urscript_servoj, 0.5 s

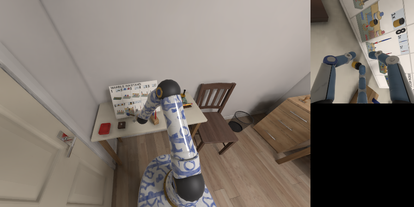R joints 2 46 23 118 29 -32 26, 613 146 880, 70 11 -70, 49 -80 36, 37, tips 0 -26 146, 23 13 146, -23 13 147. Torso joints 571. Base. Camera 20 132 1599, 69 -16 -70, -23 -97 0
servoj([0.0321, 0.8020, 0.3953, 2.0629, 0.5098, -0.5635, 0.4598])
rq_move(189)
set_thumb([0.000, -0.026, 0.146])
set_index([0.023, 0.013, 0.146])
set_middle([-0.023, 0.013, 0.147])
set_torso([0.571])
set_base([0.000, 0.000, 0.0000])

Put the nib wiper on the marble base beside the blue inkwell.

servoj([0.0576, 0.8151, 0.4009, 2.0628, 0.4737, -0.5660, 0.4699])
set_thumb([0.000, -0.026, 0.147])
set_base([0.000, 0.000, -0.0001])
